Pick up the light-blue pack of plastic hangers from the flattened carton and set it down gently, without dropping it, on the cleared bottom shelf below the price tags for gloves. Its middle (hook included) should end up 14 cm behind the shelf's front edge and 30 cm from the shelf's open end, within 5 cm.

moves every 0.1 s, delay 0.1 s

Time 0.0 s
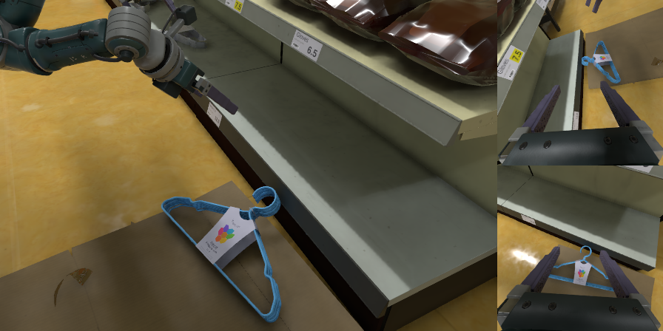C537 R487596423546573551572503431080e406560406 L449588507558561446420529447080e359546549

hold
Re497495492
Re494487479
Re493480468
Re495476465
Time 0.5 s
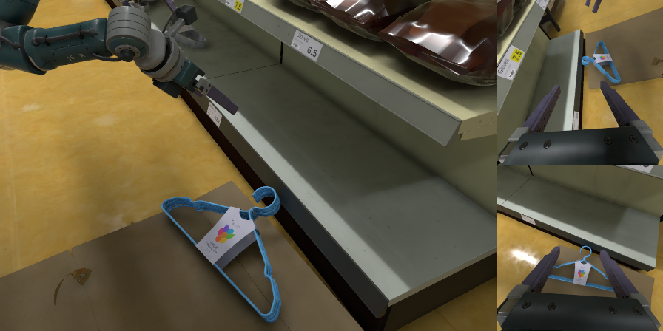C537 R487596423546573551572503431080e405558402 L449588507558561446420529447080e359546549

Re498475465
Re501473466
R502504499500502499460e503477472
R506513496500505498460e502489487
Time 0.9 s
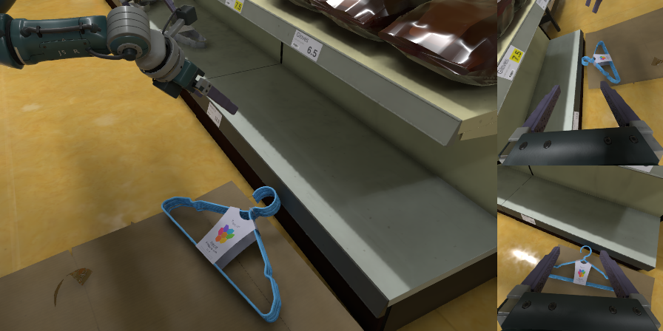C537 R487596423546573551572503431080e404549389 L449588507558561446420529447080e359546549

R511524493500510496460e499506507
R515535492499514495460e497518522
R516542492499517494464
R514544494500518493500
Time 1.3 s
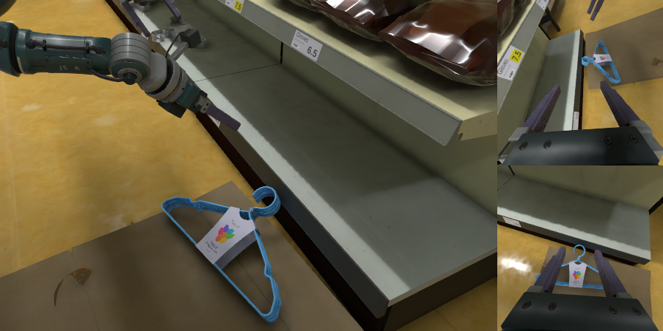C537 R491606421557570543562499421052e404549389 L449588506558561446420529447080e359546549

R511542495501519492500
R508537497503519493500
R504530499505519493500
R502524499506519494500
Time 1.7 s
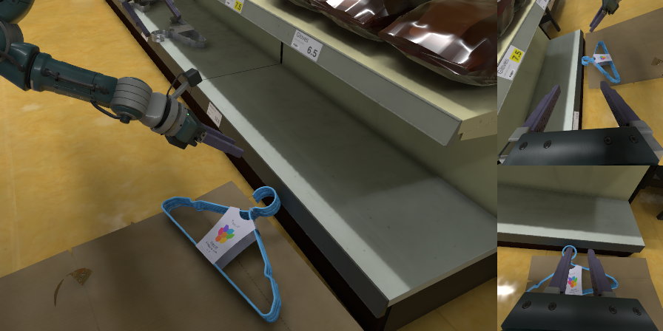C537 R496622419572563530540497409030e404557401 L449588507558561446420529447080e359546549

R500520498507519495500
R499517496508519496500
R496515491508519498500
R495512489509518498500
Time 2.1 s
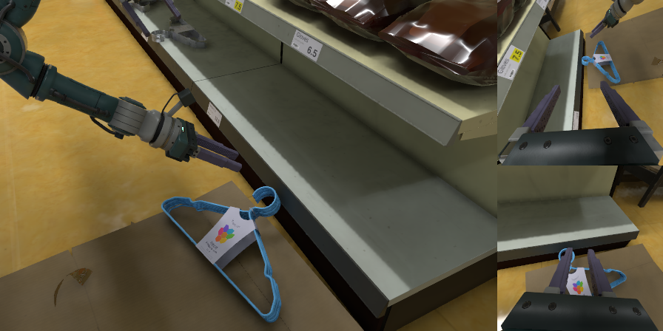C537 R496630419582555516516505401030e407558399 L449588507558561446420529447080e359546549

R495510489510518498500
R494510490510518499500
R494510488510518500500
R493510486510518501500
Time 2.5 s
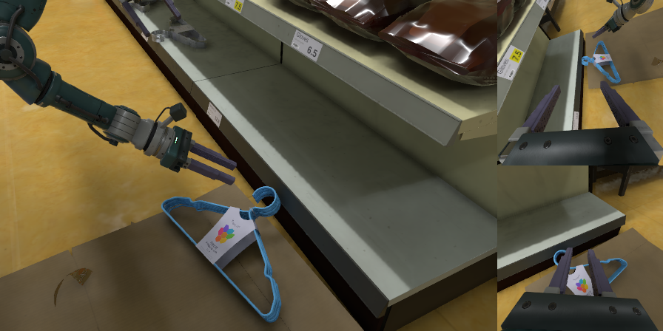C537 R494634415585552503492518402030e410559397 L449588507558561446420529447080e359546549

R492510484510518502500
R491510483510518502500
R490511483510518503500
R489511483509518504500
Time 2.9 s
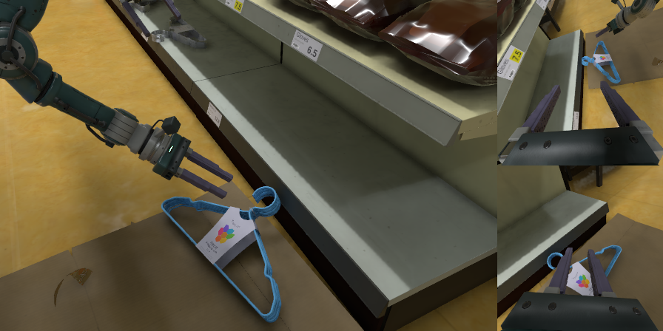C537 R491638409583555490469531410030e409561401 L449588506558561446420529447080e359546549

R487511482509518504500
R486511482509518505500
R485511481509518505500
R485510481508517506500e496500507
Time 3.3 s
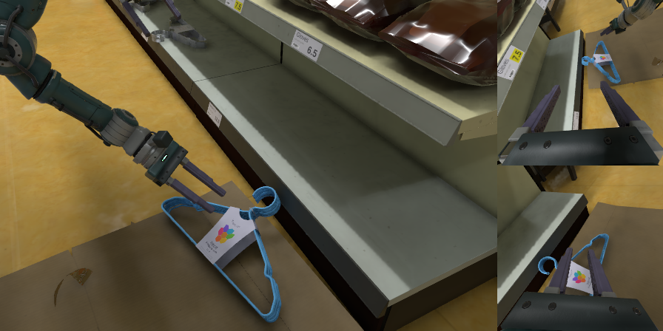C537 R486642402575562478446539425030e407561406 L449588507558561446420529447080e359546549

R485509483507515506500
R488507486505513505500
R491505490504509504500
hold
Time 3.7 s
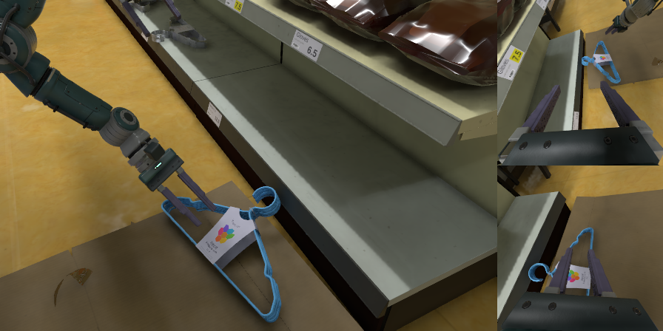C537 R481645395566569469430540441030e406561408 L449588506558561446420529447080e359546549

hold
hold
R500501500 L500501500
R500506500e500506500 L500506500e500506500
R500513500e500514500 L500513500e500513500
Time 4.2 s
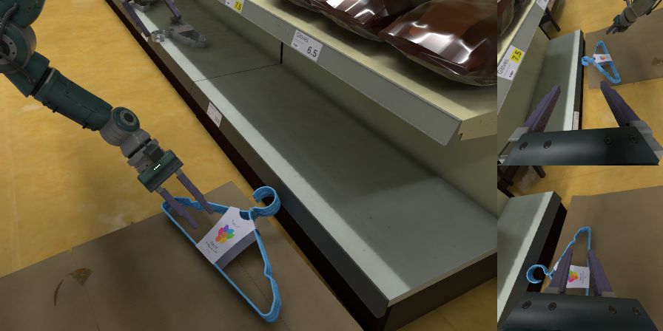C537 R480645395564570469429540442030e406561408 L449588506558561446420529447080e359546549

R500521500500501500500e501521500 L500521500e500521500
R500527500e502525502 L500527500e500524499
R500529500e503527503 L500529500e500526498
R500527500e501525502 L500526500e500525499
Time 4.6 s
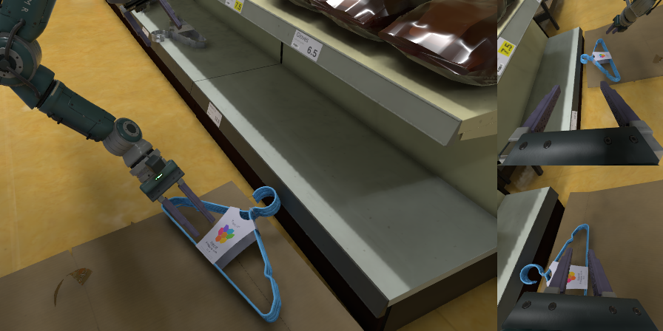C537 R480653395564570469428540443030e406568408 L449596506558561446420529447080e359553548

R500524500e500524500 L500524500e500524500
R500524500e500523500 L500524500e500523500
R500523500e500523500 L500523500e500523500
R500522500e500522500 L500522500e500522500
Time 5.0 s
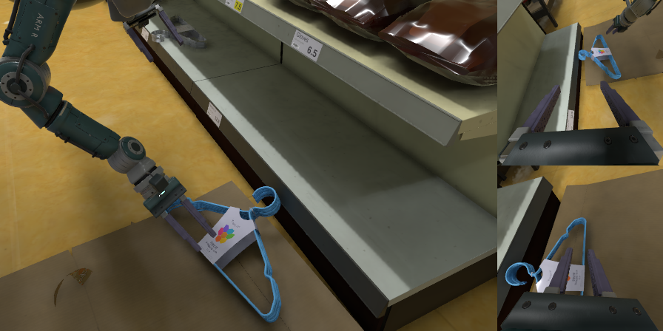C537 R480663395564570469428540443030e407578409 L449606506558561446420529447080e360562548

R500522500e499522499 L500522500e500522500
R499521500e498521499 L500521500e500522501
R500516500e496519496 L500516500e500520502
R500509500e496512497 Le500513502
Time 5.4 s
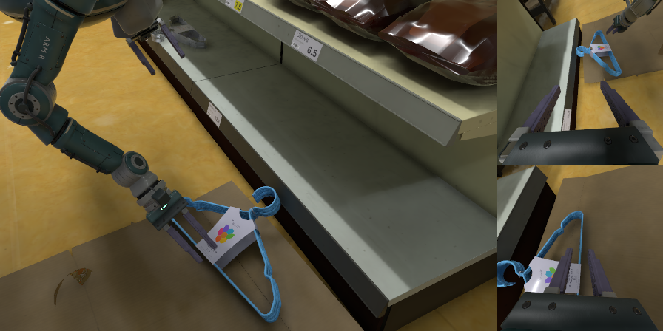C537 R480672395564570469428540443030e406587408 L449614506558561446420529447080e360571548

hold
L500500500
hold
hold
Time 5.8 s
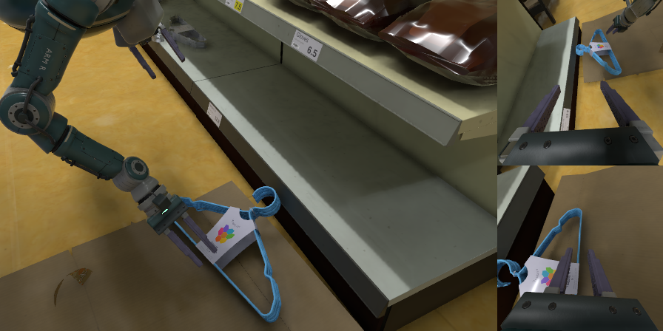C537 R480674395564570469428540443030e405590408 L449616506558561446420529447080e359574549

hold
R506509499
R512518498
R518525498501499499500
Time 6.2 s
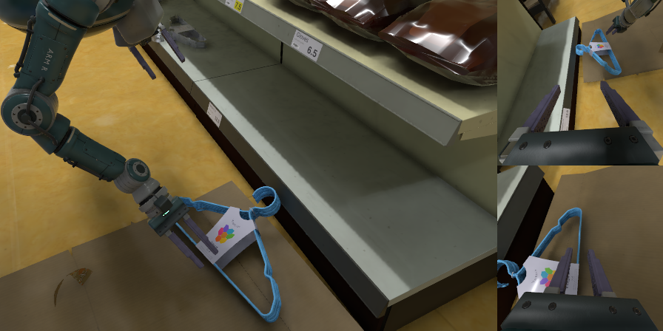C537 R481676394564570469428540443030e406590408 L448617506558561446420529447080e359574549

R520527498
R518525498
R515522497
R510517498
